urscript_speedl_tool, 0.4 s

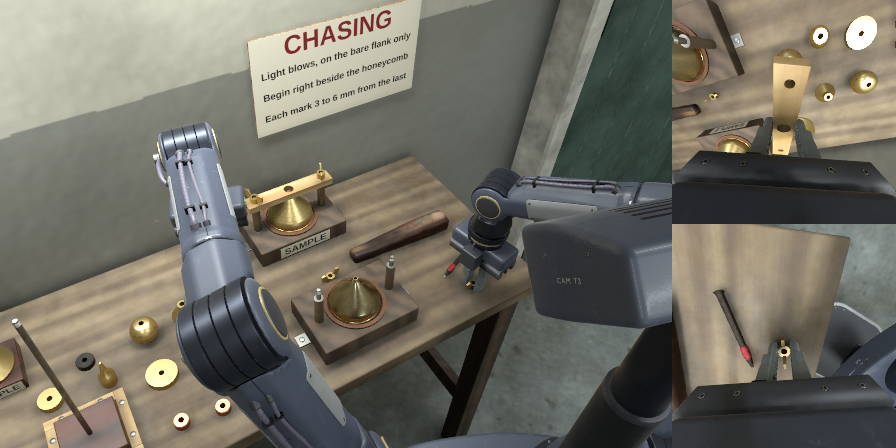R 267 854 685, 0 100 0, 66 0 -75, 16. L -184 718 643, 5 99 9, -98 7 -17, 29. Base. Camera 869, 1 72 70, 100 -1 0

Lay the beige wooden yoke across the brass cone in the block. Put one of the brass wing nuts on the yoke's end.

speedl(in_tool([0.000, 0.000, 0.000, 0.00, 0.00, 0.00]), a=5) # right
rq_move(255) # right
speedl(in_tool([0.027, -0.173, 0.011, 0.29, -0.21, 1.21]), a=5) # left
rq_move(230) # left
set_base([0.000, 0.000, 0.000])
